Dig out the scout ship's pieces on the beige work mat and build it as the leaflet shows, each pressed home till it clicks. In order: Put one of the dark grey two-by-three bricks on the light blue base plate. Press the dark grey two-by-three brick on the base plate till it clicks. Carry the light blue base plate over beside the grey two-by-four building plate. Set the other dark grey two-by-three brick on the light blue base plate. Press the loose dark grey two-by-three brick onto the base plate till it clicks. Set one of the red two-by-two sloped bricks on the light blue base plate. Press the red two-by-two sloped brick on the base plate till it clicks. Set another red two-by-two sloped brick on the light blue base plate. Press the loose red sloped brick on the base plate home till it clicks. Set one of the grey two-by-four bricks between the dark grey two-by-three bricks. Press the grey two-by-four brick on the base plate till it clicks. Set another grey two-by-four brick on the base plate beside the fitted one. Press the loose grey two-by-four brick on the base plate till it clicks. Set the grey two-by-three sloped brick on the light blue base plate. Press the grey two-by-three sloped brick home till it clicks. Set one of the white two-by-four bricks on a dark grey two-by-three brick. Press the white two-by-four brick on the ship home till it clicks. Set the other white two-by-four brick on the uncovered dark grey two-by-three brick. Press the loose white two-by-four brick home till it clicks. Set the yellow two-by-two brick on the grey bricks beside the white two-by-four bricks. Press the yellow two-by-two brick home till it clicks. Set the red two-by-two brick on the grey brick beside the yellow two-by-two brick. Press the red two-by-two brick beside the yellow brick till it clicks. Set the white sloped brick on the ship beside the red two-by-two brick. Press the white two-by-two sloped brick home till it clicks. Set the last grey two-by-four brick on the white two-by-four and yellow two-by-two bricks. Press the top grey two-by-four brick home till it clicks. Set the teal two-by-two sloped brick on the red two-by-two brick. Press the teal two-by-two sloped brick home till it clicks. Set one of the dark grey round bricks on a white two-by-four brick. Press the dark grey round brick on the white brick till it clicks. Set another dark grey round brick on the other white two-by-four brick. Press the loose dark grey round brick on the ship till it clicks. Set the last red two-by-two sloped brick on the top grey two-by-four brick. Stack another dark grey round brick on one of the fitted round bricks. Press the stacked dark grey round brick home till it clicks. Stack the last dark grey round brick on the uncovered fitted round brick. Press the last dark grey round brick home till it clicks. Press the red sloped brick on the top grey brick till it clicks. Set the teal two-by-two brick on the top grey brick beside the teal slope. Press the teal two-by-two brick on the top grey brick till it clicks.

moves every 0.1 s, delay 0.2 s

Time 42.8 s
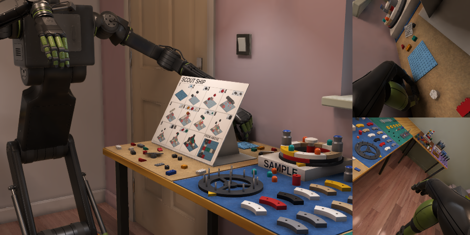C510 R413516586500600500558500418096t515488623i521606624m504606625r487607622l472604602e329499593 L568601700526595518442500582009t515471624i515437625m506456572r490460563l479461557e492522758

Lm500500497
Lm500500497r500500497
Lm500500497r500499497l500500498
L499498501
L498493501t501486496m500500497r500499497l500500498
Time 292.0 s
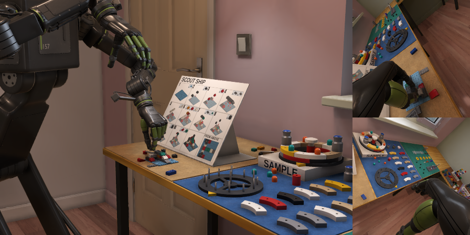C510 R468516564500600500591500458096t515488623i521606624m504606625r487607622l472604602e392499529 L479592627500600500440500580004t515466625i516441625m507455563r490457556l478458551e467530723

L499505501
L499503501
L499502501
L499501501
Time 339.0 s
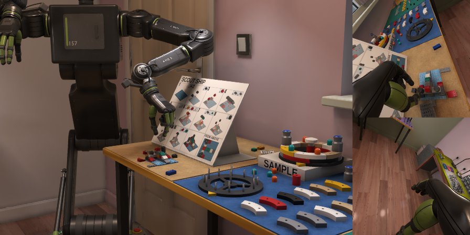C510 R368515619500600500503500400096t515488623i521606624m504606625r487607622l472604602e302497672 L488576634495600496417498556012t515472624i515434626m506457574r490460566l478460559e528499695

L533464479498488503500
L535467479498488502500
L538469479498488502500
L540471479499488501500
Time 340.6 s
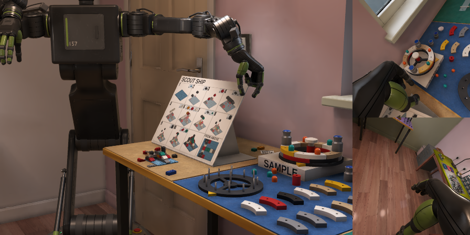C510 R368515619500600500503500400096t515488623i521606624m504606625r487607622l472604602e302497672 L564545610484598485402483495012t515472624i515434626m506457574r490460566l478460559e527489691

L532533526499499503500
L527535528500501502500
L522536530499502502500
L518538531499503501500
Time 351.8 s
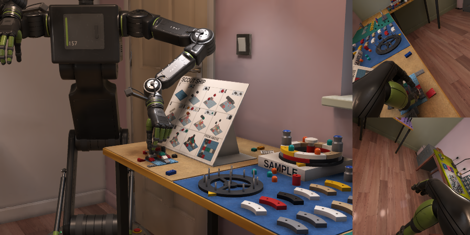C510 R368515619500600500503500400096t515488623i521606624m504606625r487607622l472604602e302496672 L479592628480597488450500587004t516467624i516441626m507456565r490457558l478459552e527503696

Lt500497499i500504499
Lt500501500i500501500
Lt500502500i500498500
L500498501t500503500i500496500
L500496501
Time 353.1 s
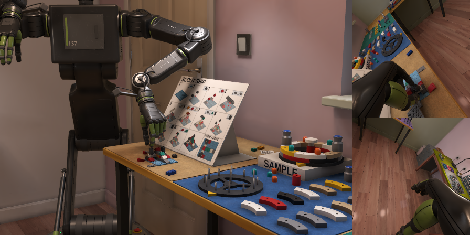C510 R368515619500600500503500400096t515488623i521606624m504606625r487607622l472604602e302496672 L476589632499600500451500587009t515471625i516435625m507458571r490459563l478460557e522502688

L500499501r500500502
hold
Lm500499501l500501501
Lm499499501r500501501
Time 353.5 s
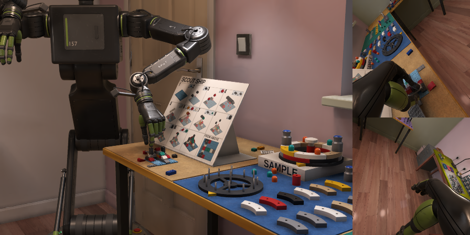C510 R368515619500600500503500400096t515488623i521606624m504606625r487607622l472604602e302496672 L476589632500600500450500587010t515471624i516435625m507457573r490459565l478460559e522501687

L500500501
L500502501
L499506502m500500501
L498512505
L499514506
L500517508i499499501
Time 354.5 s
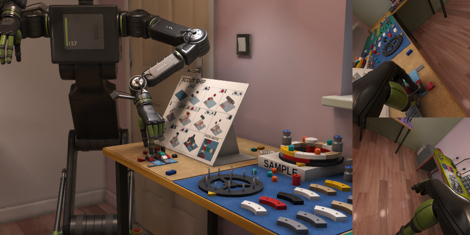C510 R367515620500600499503499400096t515488623i521606624m504606625r487607622l472604602e302496672 L476591631500600496450503587008t515471624i516438624m506457574r490460566l478461559e521503688

L499497503
L499493502i499495502e500494498
L500492501i499495501e500493498
L500493501i500500499
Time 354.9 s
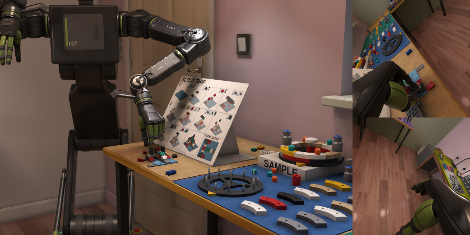C510 R368515619500600500503500400096t515488623i521606624m504606625r487607622l472604602e302496672 L476590632500600500451500587010t515471624i515436626m506457574r490460566l478461559e522502687

hold
Li501502498
Li500501499
L502499502
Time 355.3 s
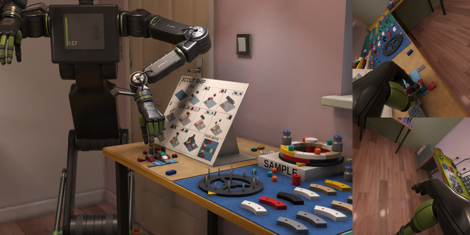C510 R368515619500600500503500400096t515488623i521606624m504606625r487607622l472604602e302496672 L476588632500600500450500587010t515471624i515436626m506457575r490460566l478461559e522501687

L507498505
L511499507
L513501508
L510501506
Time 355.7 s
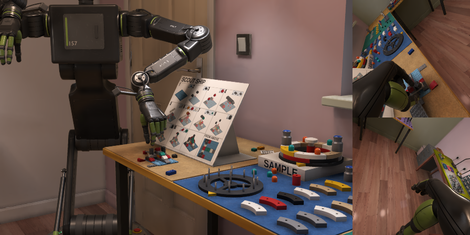C510 R368515619500600500503500400096t515488623i521606624m504606625r487607622l472604602e301496672 L479588633500600500450500587010t515471624i515436625m506457575r490460566l478461559e524500690

hold
L500500501
hold
hold
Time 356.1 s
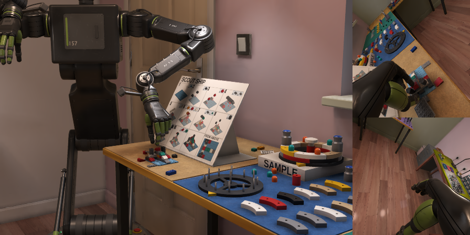C510 R368515619500600500503500400096t515488623i521606624m504606625r487607622l472604602e301496672 L482589635500600500451500587010t515471624i515436625m506457575r490460566l478461559e525500692

L500501501
L500504501
L500510503
L499513505
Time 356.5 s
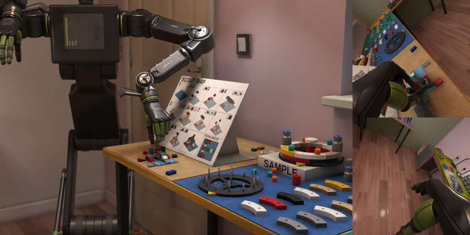C510 R368515619500600500503500400096t515488623i521606624m504606625r487607622l472604602e302496672 L482590635500600500450499587010t515471624i515436625m506457575r490460566l478461559e525501692

L499516507i500498501
L501513504
L503505502
L504498500
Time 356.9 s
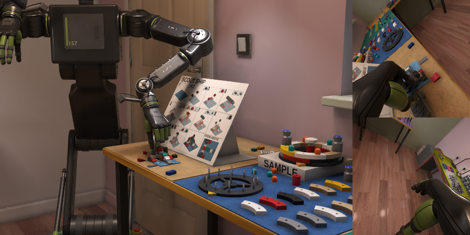C510 R368515619500600500503500400096t515488623i521606624m504606625r487607622l472604602e302496672 L482595636500600500450500587010t515471624i516436625m506457575r490460566l478461559e524504691

L502489498e501493498
L497481496e501490497
L496482497e501492498
L498486499e501495500
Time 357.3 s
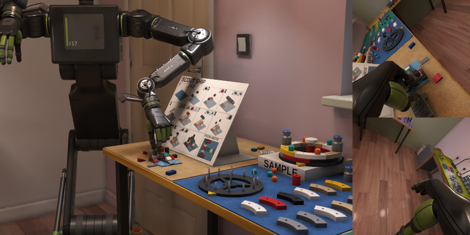C510 R368515619500600500503500400096t515488623i521606624m504606625r487607622l472604602e302496672 L482592635500600500451500587010t515471624i516436625m506457575r490460566l478461559e525501692

L500492501e500498500
Le500497499
hold
L499499500
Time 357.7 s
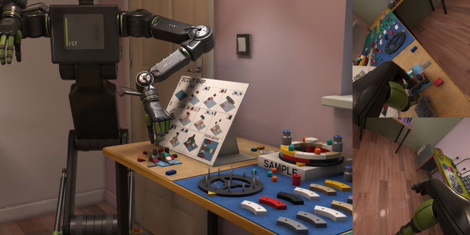C510 R368515619500600500503500400096t515488623i521606624m504606625r487607622l472604602e302496672 L482588635500600500450500587010t515471624i516436625m506457575r490460566l478461559e526499692

L500499499
L506500495
L511501491
L508502493
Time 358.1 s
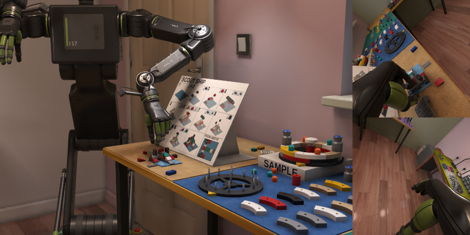C510 R368515619500600500503500400096t515488623i521606624m504606625r487607622l472604602e302496672 L483589634500600500451500587010t515471624i516436625m506457575r490460566l478461559e526499692

L503503498
L500509504
L501514507
L501517509
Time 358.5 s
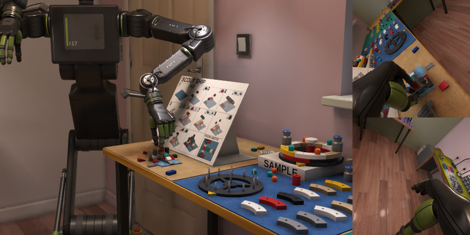C510 R368515619500600500503500400096t515488623i521606624m504606625r487607622l472604602e302496672 L485590631500600500450500587009t515471624i516437625m506457575r490460566l478461559e526500692

L502520510i499498501
L504520509
L506518508
L503510506i499496502
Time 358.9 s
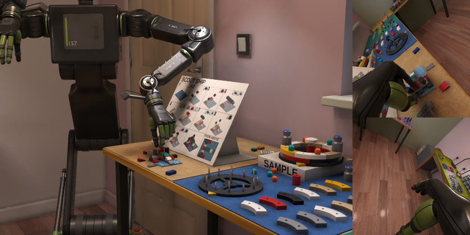C510 R367515620500600499503499400096t515488623i521606624m504606625r487607622l472604602e302496672 L486591631500600496451504587009t515471624i515438624m506457575r490460566l478461559e526501693

L499501504
L498495502i499495502
L499492501i499495501
L499492501i500498500
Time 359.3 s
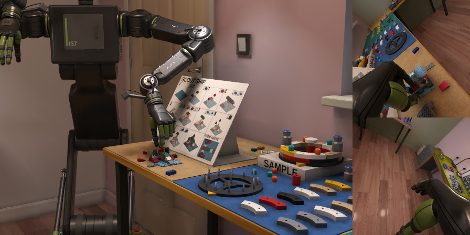C510 R368515619500600500503500400096t515488623i521606624m504606625r487607622l472604602e302496672 L485590632500600500451500587010t515471624i515435626m506457574r490460566l478461559e526500693

Li500501499
Li500502499
hold
L500497500t500501500i500499500
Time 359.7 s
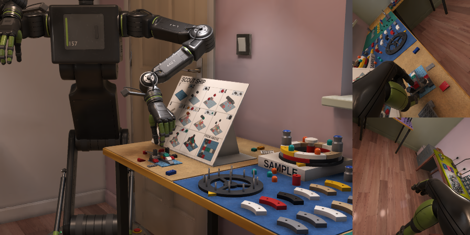C510 R368515619500600500503500400096t515488623i521606624m504606625r487607622l472604602e302496672 L485588632500600500450500587010t515471624i515435625m506457575r490460566l478461559e526499693

L501488498e501492499
L503478496e503488501
L506474492e504486502
L507475489
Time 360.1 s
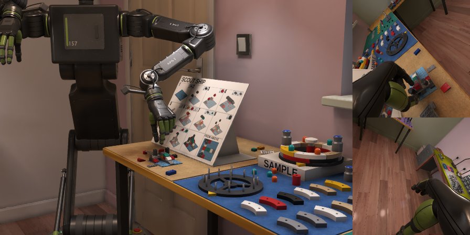C510 R368515619500600500503500400096t515488623i521606624m504606625r487607622l472604602e302496672 L486584630500600500450500587011t515472624i515435625m506457575r490460566l478461559e527496693

L505483492
hold
hold
hold
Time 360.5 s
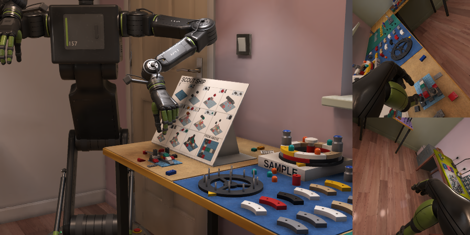C510 R368515619500600500503500400096t515488623i521606624m504606625r487607622l472604602e302496672 L488577627500600500450500587011t515472624i515435625m506457575r490460566l478461559e528493694

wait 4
B501498505
B503492519
B506484538
L498499501 B509478551
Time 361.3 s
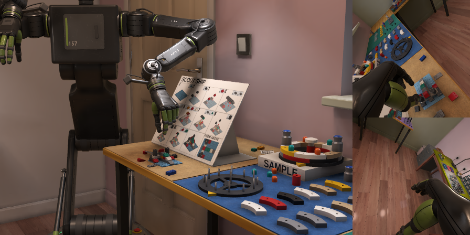C510 R369515619500600499504500400096t515488623i521606624m504606625r487607622l472604602e302496669 L489577628500600500450500586011t515472624i515435625m506457575r490460566l478461559e528493696

B509476553
B508479545
L500499501 B505486530
hold
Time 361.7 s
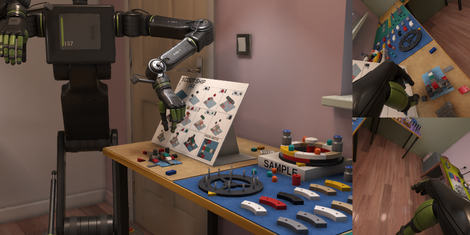C510 R378515610500600500519500402096t515488623i521606624m504606625r487607622l472604602e305496650 L496577637500600500437500578011t515472624i515435625m506457575r490460566l478461559e524493711

hold
hold
hold
hold
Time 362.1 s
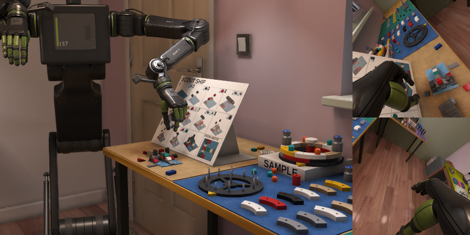C510 R381515609500600500522500402096t515488623i521606624m504606625r487607622l472604602e306496648 L497577639500600500435500576011t515472624i515435625m506457575r490460566l478461559e524493713

hold
hold
hold
hold
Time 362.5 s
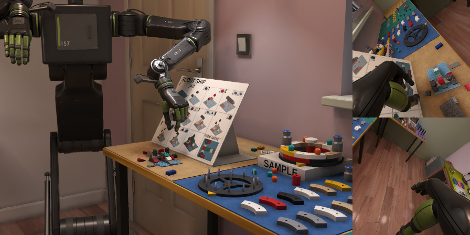C510 R381515609500600500522500402096t515488623i521606624m504606625r487607622l472604602e306496648 L497577639500600500435500576011t515472624i515435625m506457575r490460566l478461559e524493713

L503502492499500504500
L506505481499500508500
L511506469498499512500
L517504459497499516500
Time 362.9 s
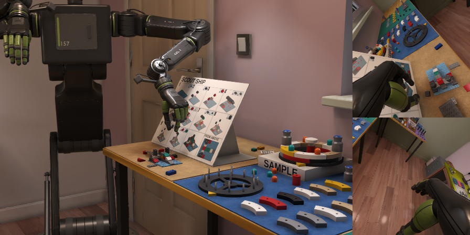C510 R381515609500600499522500402096t515488623i521606624m504606625r487607622l472604602e306496648 L498578637496600499435498576011t515472624i515435625m506457575r490460566l478461559e524494712

L523498456496498517500e493499484
L527490457494497515500
L531481460492496512500
L533477465492495510500
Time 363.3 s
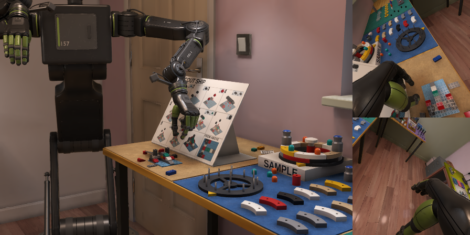C510 R381515609500600500522500402096t515488623i521606624m504606625r487607622l472604602e306496648 L506579619473596494435486575011t515472624i515435625m506457575r490460566l478461559e521494706

L534473470492495508500
L536470475491494505500
L537468480491494503500
L537467484492493502500
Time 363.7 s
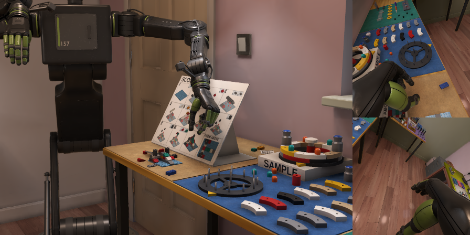C510 R381515609500600500522500402096t515488623i521606624m504606625r487607622l472604602e305496648 L521569603461590481431486571011t515472624i515435625m506457575r490460566l478461559e519494703

L539467488492493500500
L540467492492493499500
L541469497492492498500e500495497
L543470501492493496500e500494499
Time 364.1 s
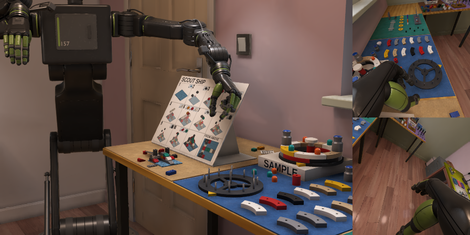C510 R381515609500600500522500402096t515488623i521606624m504606625r487607622l472604602e305496648 L538555596462586466425493566011t515472624i515435625m506457575r490460566l478461559e519494702

L545473507492493495500e502496502
L546480513492494494500
L545490520493496493500
L542499526494498493500
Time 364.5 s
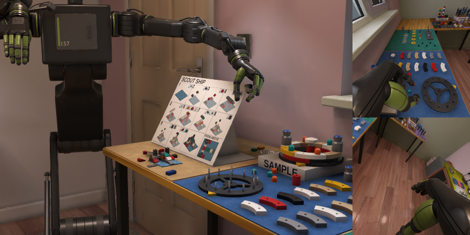C510 R381515609500600500522500402096t515488623i521606624m504606625r487607622l472604602e305496648 L558543597472583453418505557011t515472624i515435625m506457575r490460566l478461559e520492704

L537509532496500494500
L530519535498502494500
L523527536500504494500
L517532536501506494500
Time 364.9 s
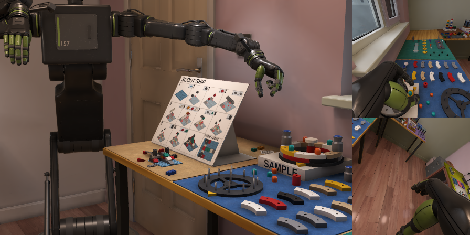C510 R381515609500600500522500402096t515488623i521606624m504606625r487607622l472604602e305496648 L577545609480582447418516555011t515472624i515435625m506457575r490460566l478461559e522498710

L510535536503507494500
L505537535505507495500
L501538535506506495500
L498539534507506495500
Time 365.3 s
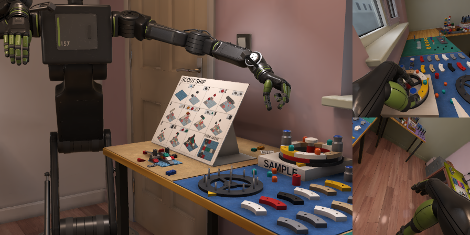C510 R381515609500600500522500402096t515488623i521606624m504606625r487607622l472604602e305496648 L584561625483585451425521562011t515472624i515435625m506457575r490460566l478461559e522507717

L495538534509506495500
L491538534511505495500
L488536534513504494500e505498521
L485534534515502494500
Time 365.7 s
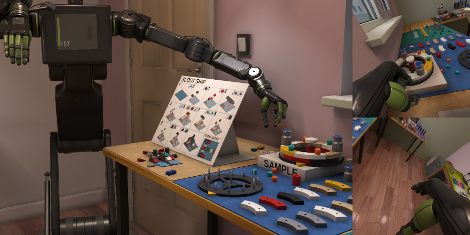C510 R381515609500600500522500402096t515488623i521606624m504606625r487607622l472604602e305496648 L583579640485592463432517571011t515472624i515435625m506457575r490460566l478461559e522512724

L484528530516500494500
L484521526516499494500
L486514521513498495500e505484502
L488509516510497497500e503489500
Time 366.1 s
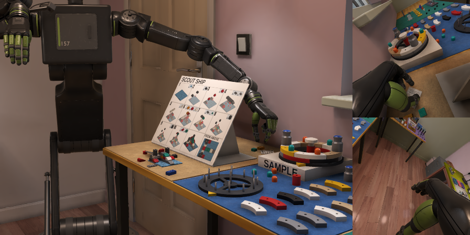C510 R381515609500600500522500402096t515488623i521606624m504606625r487607622l472604602e305496648 L577593654493599485435507575011t515472624i515435625m506457575r490460566l478461559e526506731

L492504510507498498500
hold
hold
L499499501
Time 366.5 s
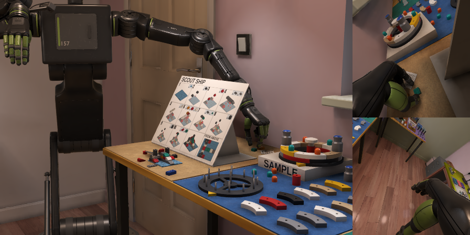C510 R381515609500600500522500402096t515488623i521606624m504606625r487607622l472604602e305496648 L574597660497600497433500574011t515472624i515435625m506457575r490460566l478461559e527502731

hold
hold
L498498499
L497499498
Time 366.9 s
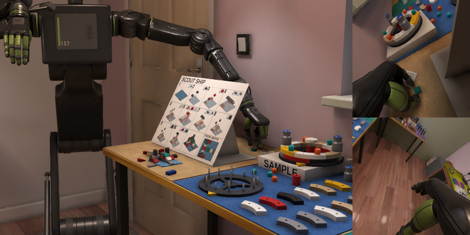C510 R381515609500600500522500402096t515488623i521606624m504606625r487607622l472604602e305496648 L574597660497600498433500574011t515472624i515435625m506457575r490460566l478461559e527502731

L497503499
L498507500
L499508501
L499506501
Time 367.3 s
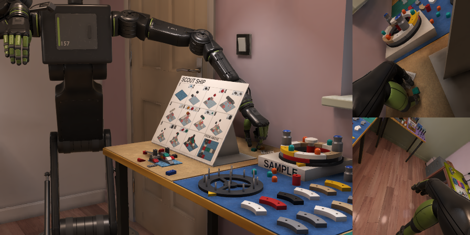C510 R381515609500600500522500402096t515488623i521606624m504606625r487607622l472604602e305496648 L573599659497600498433500574011t515472624i515435625m506457575r490460566l478461559e526504730

L499503500
L498501501
hold
L498501501i499498500
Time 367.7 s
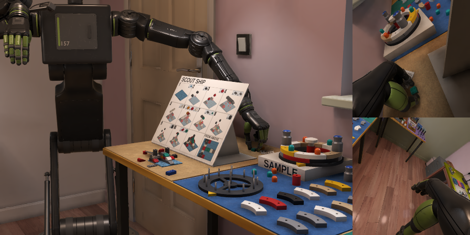C510 R381515609500600499522500402096t515488623i521606624m504606625r487607622l472604602e305496648 L573600659497600497433500574011t515472624i515436625m506457575r490460566l478461559e526505729

Li499498501
L497500501i499497501
L496498501t500501501
hold
L498500501
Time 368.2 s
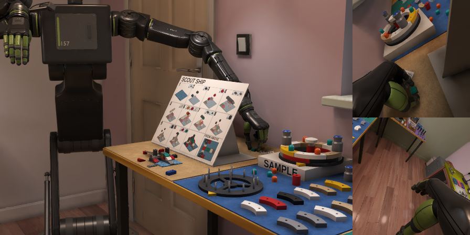C510 R381515609500600500522500402096t515488623i521606624m504606625r487607622l472604602e306496648 L573600659497600498433500574011t515472624i515435625m506457575r490460566l478461559e526505729

Lt500499500i500498500
Lt500499499
hold
hold
Lt500498500i500501500
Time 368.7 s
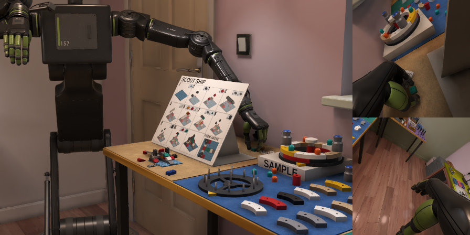C510 R381515609500600500522500402096t515488623i521606624m504606625r487607622l472604602e306496648 L573600659497600497433500574012t515472624i515434625m506457575r490460566l478461559e526505729

Lt500496500i500504500
Li500505500
Lt500496500
Lt500497500i501506500
Lt500497500i501506500
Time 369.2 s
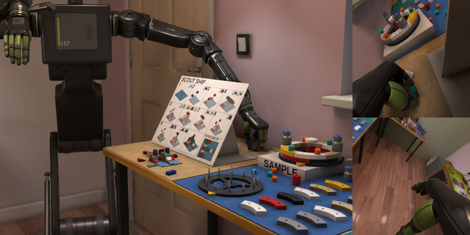C510 R381515609500600500522500402096t515488623i521606624m504606625r487607622l472604602e306496648 L573600659497600497433500574007t515468624i515437626m506457574r490460566l478461559e526505729

Lt500496500i501507500
Lt500498499i501505498l501500500
Lt501493497i502510496m500500498r500500498l501500499
Lt501487495i502515494m500500497r500500497l501500497
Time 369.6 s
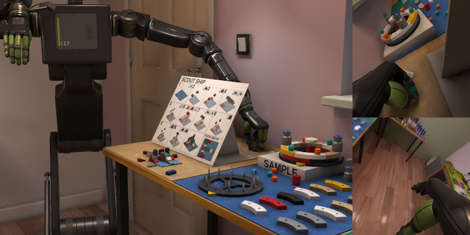C510 R381515609500600500522500402096t515488623i521606624m504606625r487607622l472604602e306496648 L573600659497600497433500574004t515467625i515439627m506457574r490460566l478461559e526505729

Lt501485495
Lt501486496m500500497r500500497
Lm500500497r500500497l501499498
Lm500500497l501499498
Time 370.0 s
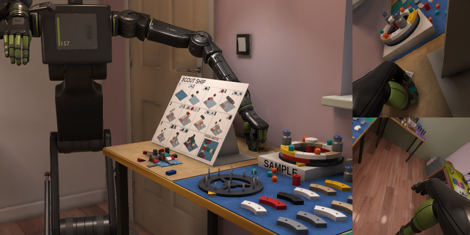C510 R381515609500600500522500402096t515488623i521606624m504606625r487607622l472604602e306496648 L573600659497600497433500574003t515466624i516440625m506456572r490460563l479461557e526505729

Lm500500497r500500497l501499498
Lm500500497l500500498
L498496502m500500497r500499497l500500498
L499490502
L504486498499500501500t502487496m500500497r500499498l500499498
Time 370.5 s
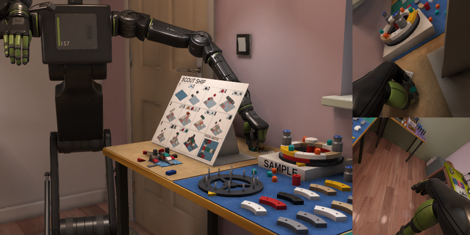C510 R381515609500600500522500402096t515488623i521606624m504606625r487607622l472604602e306496648 L573600659497600497433500574003t515466624i516440625m506456567r490460559l479460554e526505729

L510485494499500504500
L515483490498500506500
L521473484496498507500m500499498r500499499l500499499
L524462481495496507500
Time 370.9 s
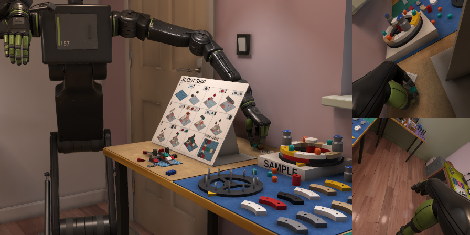C510 R381515609500600499522500402096t515488623i521606624m504606625r487607622l472604602e305496648 L576595658493600497433498574003t515466624i516440625m506456564r490459557l478459552e525505728

L520455480495494506500
L515453480496493503500r499498499
L511451480497491500500
L506450481497489499500
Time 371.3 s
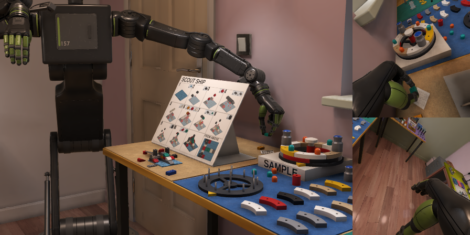C510 R381515609500600500522500402096t515488623i521606624m504606625r487607622l472604602e305496648 L585580649484598489428496569003t515466624i516440625m506455563r490458556l478458551e524504719

L502450481497487498500
L497451480498486497500
L491452478498485497500
L486454477499484497500e499475493
